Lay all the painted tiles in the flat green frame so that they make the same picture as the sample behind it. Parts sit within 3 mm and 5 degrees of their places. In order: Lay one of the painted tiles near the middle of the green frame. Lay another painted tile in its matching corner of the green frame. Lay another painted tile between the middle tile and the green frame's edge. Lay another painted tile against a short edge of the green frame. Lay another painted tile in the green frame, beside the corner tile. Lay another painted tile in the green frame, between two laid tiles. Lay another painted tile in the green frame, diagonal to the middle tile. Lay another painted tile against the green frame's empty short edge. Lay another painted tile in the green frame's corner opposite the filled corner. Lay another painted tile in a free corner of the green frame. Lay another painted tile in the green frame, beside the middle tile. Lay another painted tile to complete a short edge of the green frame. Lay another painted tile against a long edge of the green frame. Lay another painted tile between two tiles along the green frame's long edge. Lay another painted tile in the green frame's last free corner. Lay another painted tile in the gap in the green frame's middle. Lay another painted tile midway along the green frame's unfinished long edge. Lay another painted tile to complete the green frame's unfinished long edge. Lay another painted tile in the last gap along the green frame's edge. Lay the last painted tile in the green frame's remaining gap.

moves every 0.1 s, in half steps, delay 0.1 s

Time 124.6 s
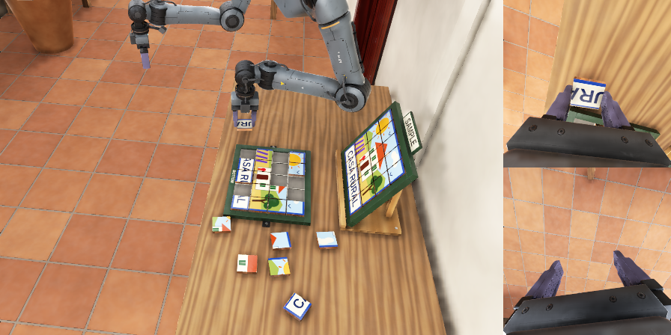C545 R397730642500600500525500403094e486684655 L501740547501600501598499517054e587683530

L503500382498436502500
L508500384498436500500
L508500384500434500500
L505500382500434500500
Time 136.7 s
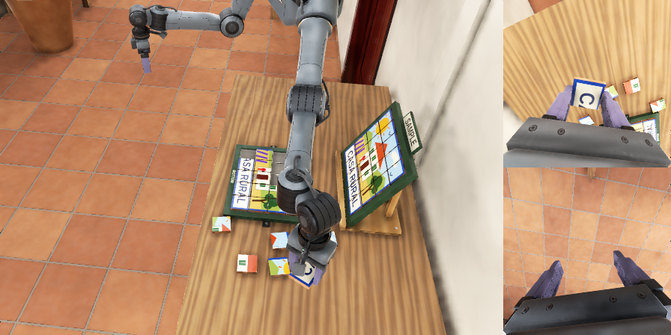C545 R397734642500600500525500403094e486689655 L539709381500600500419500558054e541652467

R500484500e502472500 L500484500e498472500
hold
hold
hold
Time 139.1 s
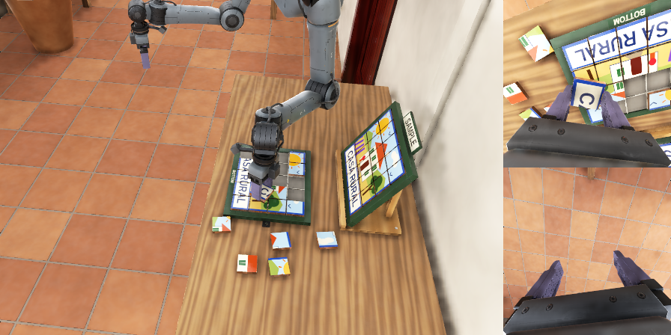C545 R397730642500600500525500403094e486684655 L515733467501600499559500581054e564690536

L460524601502556500500
L460520603502556502500
L466512606502556502500
L476506607500556500500
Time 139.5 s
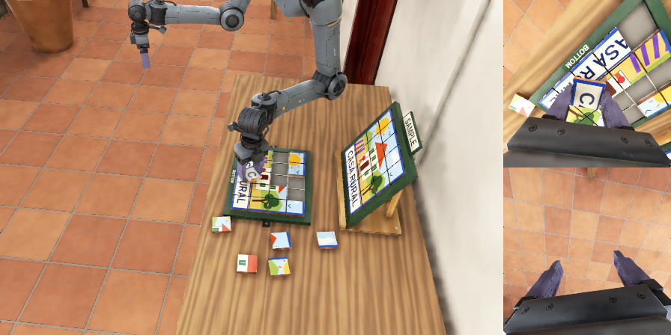C545 R397730642500600500525500403094e486684655 L506738493500600500590500543054e574688550

L490510608500556500500
R502500498 L500516606502554500500
L503518590502546500500
L505518571500536500500
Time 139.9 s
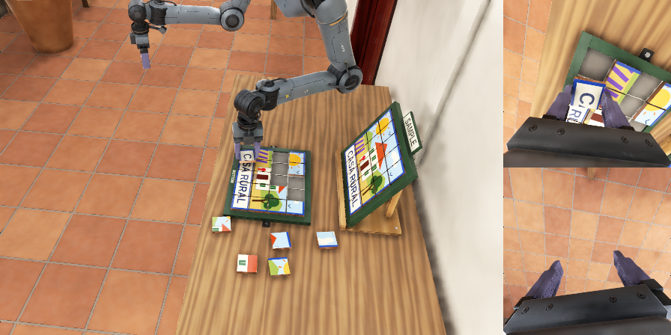C545 R397730642500600500525500403094e486684655 L505741516501600500600499503054e586683552

L505512544500524500500
L502506524502514500500
L499504510
hold
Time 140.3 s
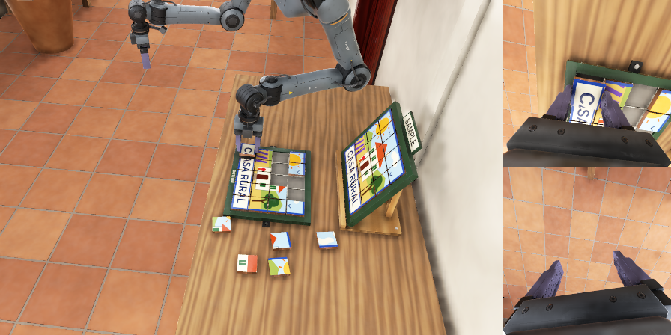C545 R397730641500600500525500403094e486684655 L505743523500600500600500490054e590681552

hold
hold
hold
L502502498
L502504496
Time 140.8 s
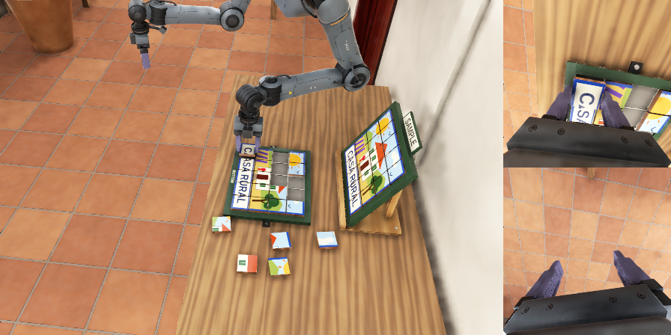C545 R397730641500600500525500403094e486684655 L505743523500600500600500491054e590681552

L502506498
L500508500
L500510500
L500508500
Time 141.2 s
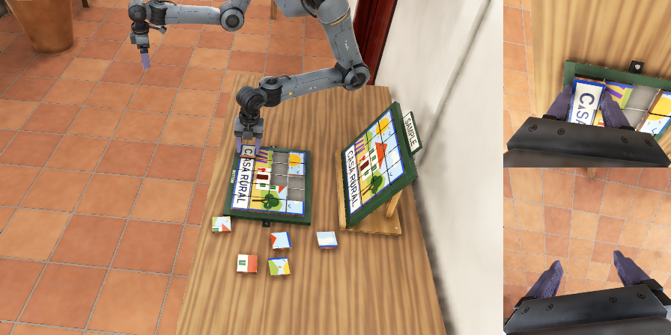C545 R397730641500600500525500403094e486684655 L506745522501600500600499491054e589681554

L500506500
L500506500500500500513
hold
hold
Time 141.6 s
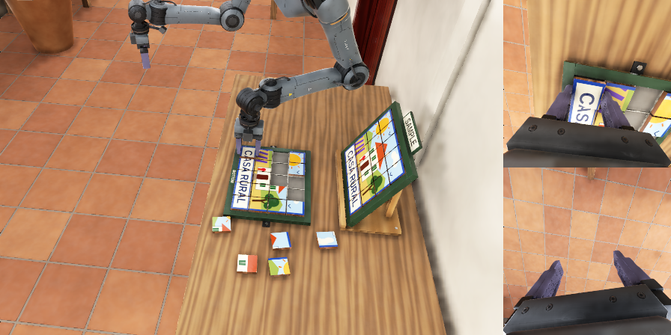C545 R397730641500600500525500403094e486684655 L506746522500600500600500491054e589681554

hold
hold
hold
L500498500
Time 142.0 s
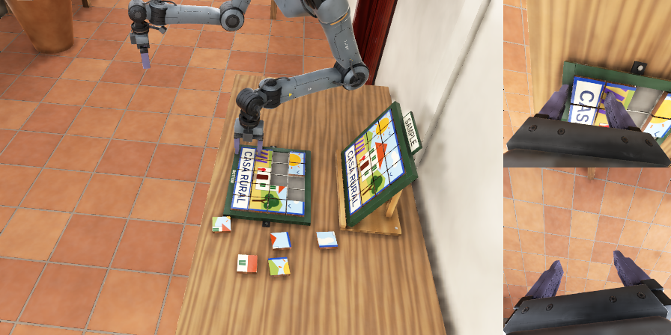C545 R397730641500600500525500403094e486684655 L506746522500600500600500491067e589681554

L500486500
L500474498
L499476486
L498484472500498500500
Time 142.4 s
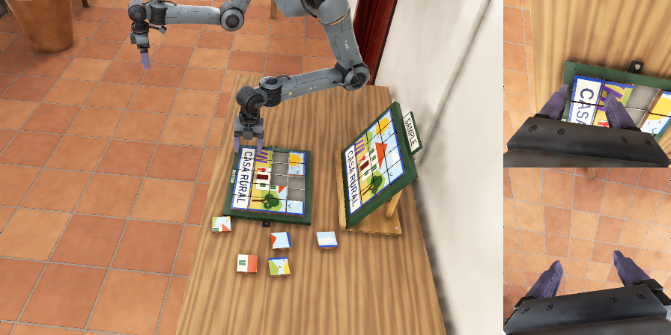C545 R397730641500600500525500403094e486684655 L506742522500600500600500491067e589681553

L494490445
L492492421
L493494403
L496498393
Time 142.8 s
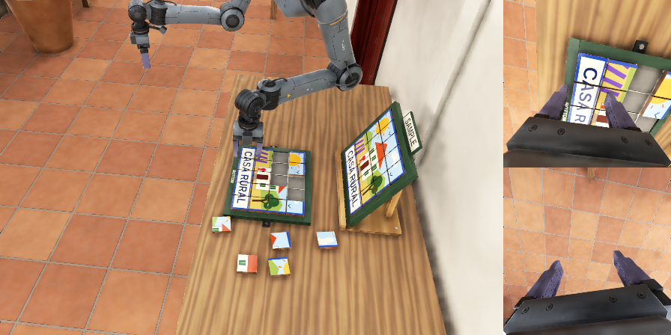C545 R397730641500600500525500403094e486684655 L505740510500600501600500492067e582684556

L500500388498498500500
L504500388
L504498386
L504498386
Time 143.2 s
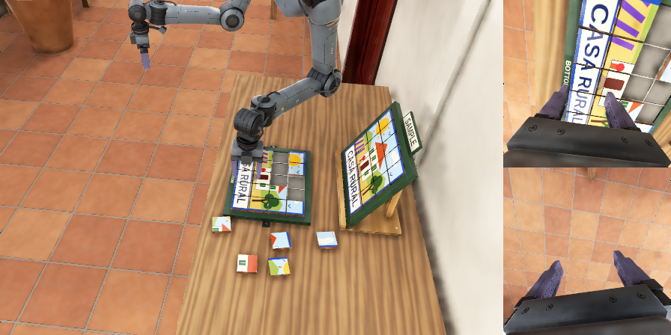C545 R397730641500600500525500403094e486684655 L505740483500600501600500492067e562690549

L504500386
L504500388
L502498388498498500500
L502498388
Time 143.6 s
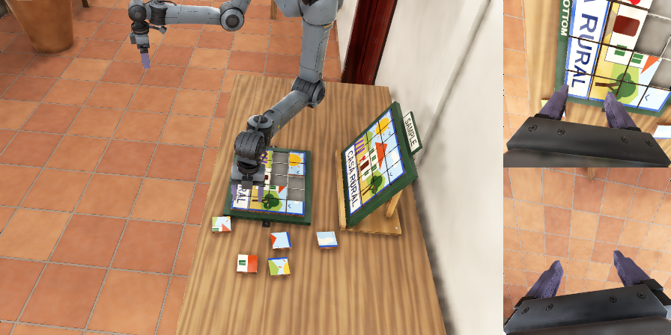C545 R397730641500600500525500403094e486684655 L506740458500600501600500493067e549691533

L502498388
L500500388
L500500388498498500500
L500500392
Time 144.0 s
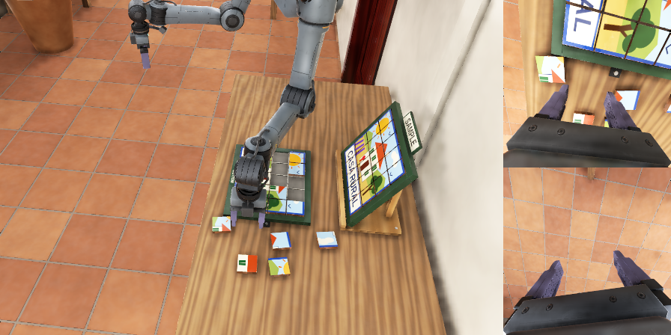C545 R397730641500600500525500403094e486684655 L506740433500600500600500494067e540686513

L501500408
L501500426
L502502452
L500502476
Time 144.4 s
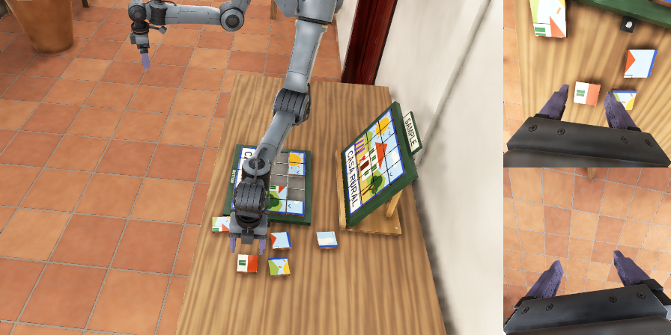C545 R397730641500600500525500403094e486684655 L506740415500600500600500494067e535679500

L501504492
L500502498
hold
hold
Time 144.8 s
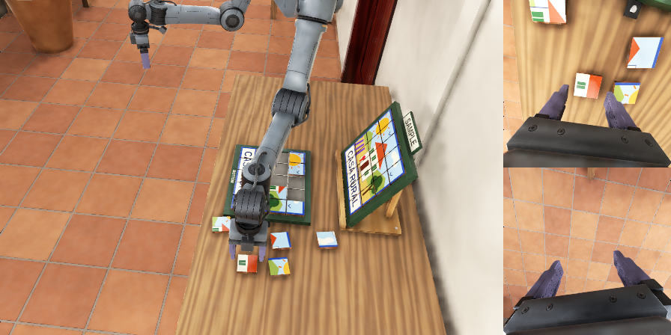C545 R397730641500600500525500403094e486684655 L506741412500600500600500494067e534677497

L500502500
L500504500500498500500
L500518500
L500534500500496500500
L500538500500496500500
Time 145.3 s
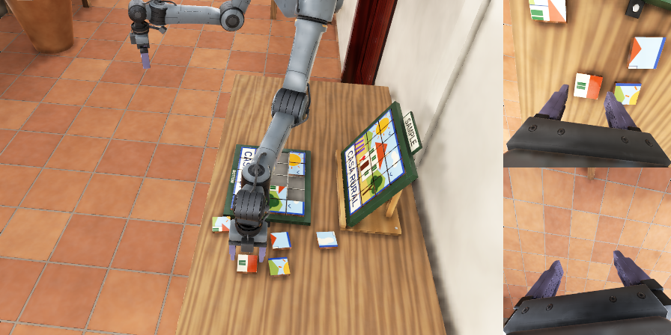C545 R397730641500600500525500403094e486684655 L506743412500600500600500495067e534677497

L500532498
L500522498
L502512500
hold
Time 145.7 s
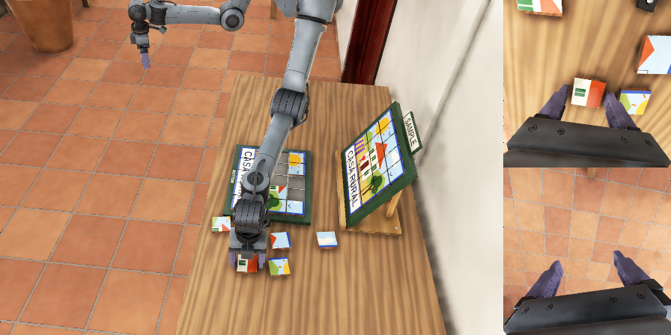C545 R397730641500600500525500403094e486684655 L506750412500600500600500497067e533676496

hold
L500500500500500500460
L500500500500500500460
L500500500500500500460
hold
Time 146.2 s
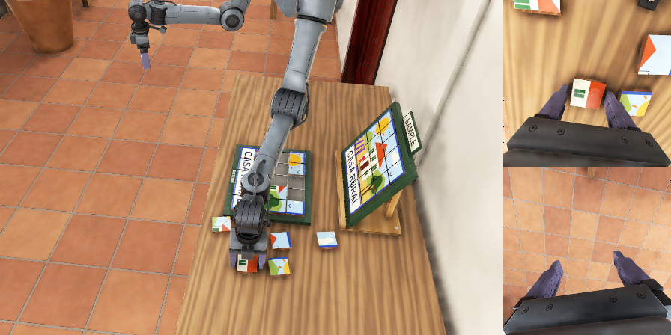C545 R397730641500600500525500403094e486684655 L506751412500600500600500497067e533676496

L500500500500500500460
L500500500500500500490
L500496500500500500490
L500484500500500500490
